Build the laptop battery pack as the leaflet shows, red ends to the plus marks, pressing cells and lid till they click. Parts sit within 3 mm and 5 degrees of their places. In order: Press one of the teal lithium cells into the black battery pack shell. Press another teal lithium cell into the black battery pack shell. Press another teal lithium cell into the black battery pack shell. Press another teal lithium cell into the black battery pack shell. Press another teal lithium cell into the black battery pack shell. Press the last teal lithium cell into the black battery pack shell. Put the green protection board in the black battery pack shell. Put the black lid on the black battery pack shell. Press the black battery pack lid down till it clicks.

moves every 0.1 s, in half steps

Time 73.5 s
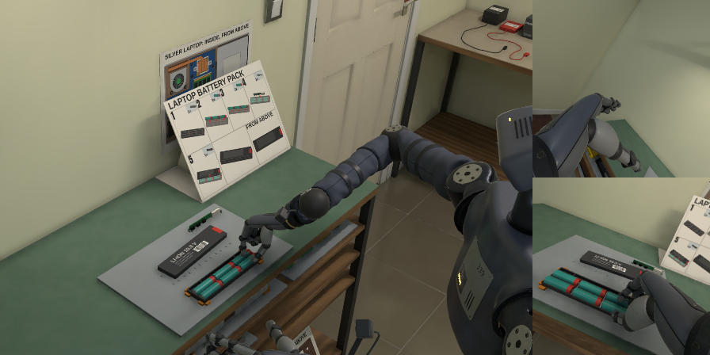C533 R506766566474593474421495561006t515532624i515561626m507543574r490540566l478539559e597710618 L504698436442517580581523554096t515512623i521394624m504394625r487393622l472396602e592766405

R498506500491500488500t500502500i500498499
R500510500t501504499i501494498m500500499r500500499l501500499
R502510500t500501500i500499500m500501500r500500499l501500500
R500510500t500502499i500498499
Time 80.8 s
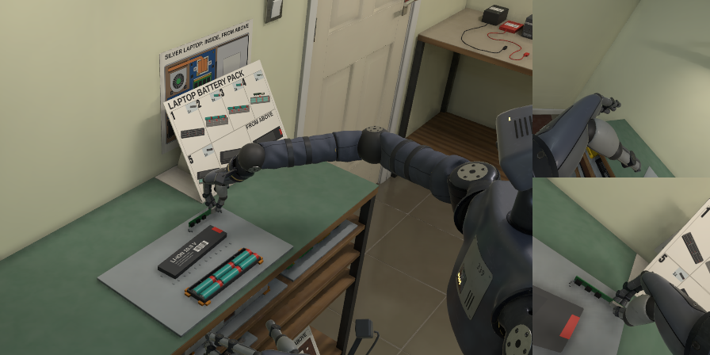C533 R482766616500600500422500562002t515538625i524555626m506555626r490540560l479540554e582708611 L504698436442517580581523554096t515512623i521394624m504394625r487393622l472396602e592766405

R510454450503498497500r500501497l500500498
R517462426503500495500
R520470413504500493500
R520478406504500493500t502516494r499501498l500501498
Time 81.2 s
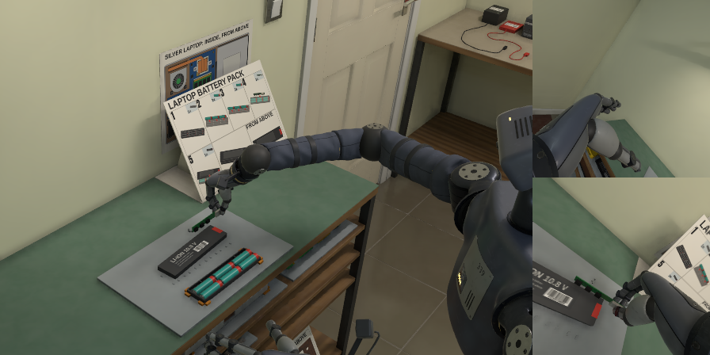C533 R486758600503600503422501562002t515538625i524555626m506555626r490541558l479540553e581707611 L504698436442517580581523554096t515512623i521394624m504394625r487393622l472396602e592766405

R520484405504500493500e476494485
R522490404504500493500
R522494404504500493500r500502499l500501499
R521500408504500493500
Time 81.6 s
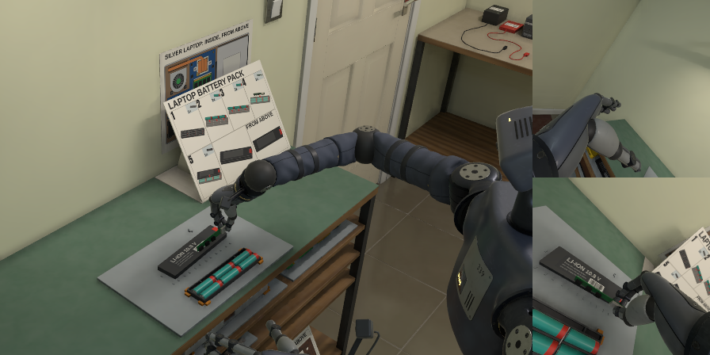C533 R491756579508599507422502562002t515538625i524555626m506555626r490543556l478542551e575706607 L504698436442517580581523554096t515512623i521394624m504394625r487393622l472396602e591766405

R518504415504500493500
R516510430
R510512450501500496500
R507512471
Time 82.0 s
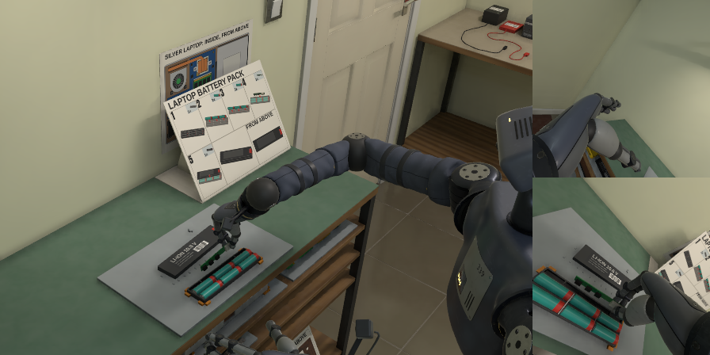C533 R494758566511599509422503562002t515538625i524555626m506555626r490543556l478542551e569709601 L504698436442517580581523554096t515512623i521394624m504394625r487393622l472396602e591766405

R503510489
hold
R500502500
hold
hold
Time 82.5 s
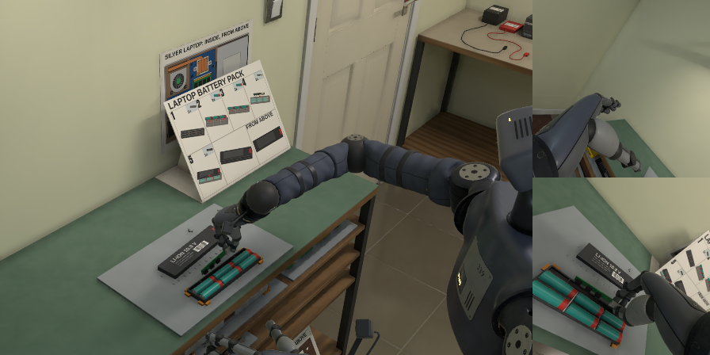C533 R494759565511599509422504562002t515538625i524555626m506555626r490543556l478542551e569710600 L504698436442517580581523554096t515512623i521394624m504394625r487393622l472396602e591766405

R499498502494500493500
R499500502487500489500e498490500
R499508502489500490500
R500516502
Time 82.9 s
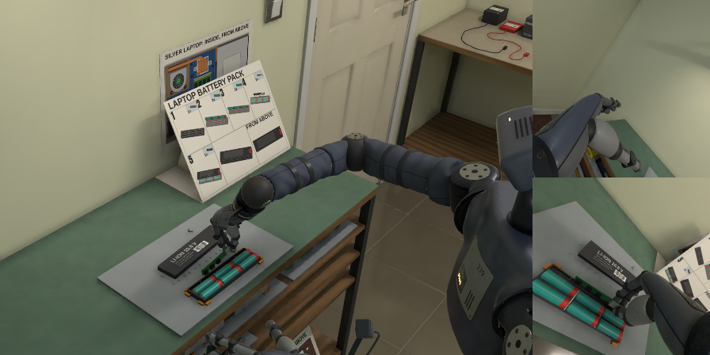C533 R494760566518598502422512562002t515538625i524555626m506555626r490543556l478542551e568708600 L504698436442517580581523554096t515512623i521394624m504394625r487393622l472396602e592766405

R500518500
R500514500
R500512500
R500508500
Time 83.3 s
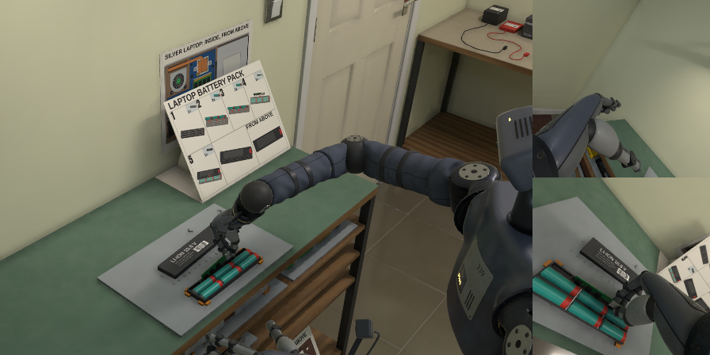C533 R494764566518598502422512562002t515538625i524555626m506555626r490543556l478542551e568710600 L504698436442517580581523554096t515512623i521394624m504394625r487393622l472396602e592766405

R499506502
R497504503
R497504503500500502500
R498504500503500505500
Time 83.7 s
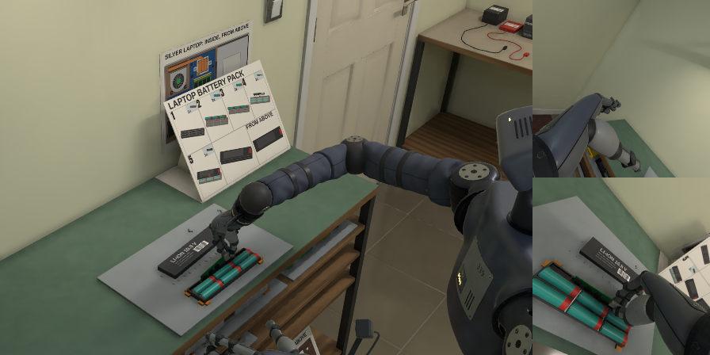C533 R494765566517599503422511562002t515538625i524555626m506555626r490543556l478542551e569710600 L504698436442517580581523554096t515512623i521394624m504394625r487393622l472396602e592766405

R501504498506498507500
R503506495507498511500
R502506493507498513500
R502506493505498511500t501512496i499494498m500493497
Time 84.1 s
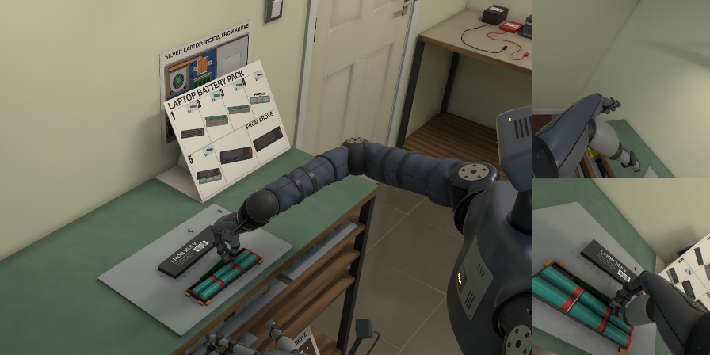C533 R494766565509599508421502561002t515538625i524555626m506555626r490543556l478542551e569711601 L504698436442517580581523554096t515512623i521394624m504394625r487393622l472396602e592766405

R501502496504500507500t500504499i500498499m500498499
R501500498t500499500i500501500m500501500
Rt500498500i500502500m500502500
Rt500496500i499503500m500503500
